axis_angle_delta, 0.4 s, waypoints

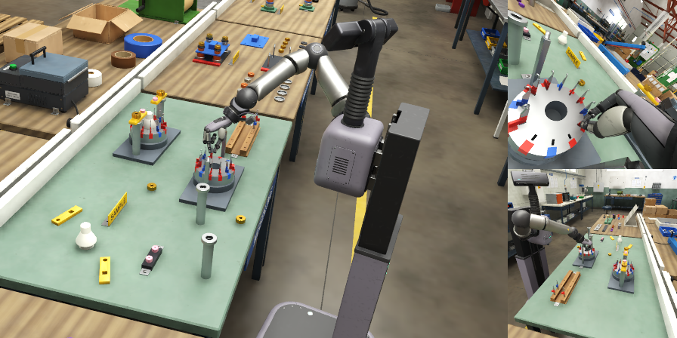R 475 29 106, -7 23 -97, 82 57 7, 0, tips 13 33 104, 13 46 106, 6 37 61, -9 34 54. Base. Camera -157 1504 1000, 27 -82 -51, -92 -37 11

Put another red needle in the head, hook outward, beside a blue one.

position: 0.1 0.1 0.5; gripper: 0.6; thumb: 0.0 -0.7 0.0; index: -0.1 0.6 -0.1; middle: 0.0 0.0 0.0; ring: 0.0 0.0 0.1
base: 0.0 0.0 0.0
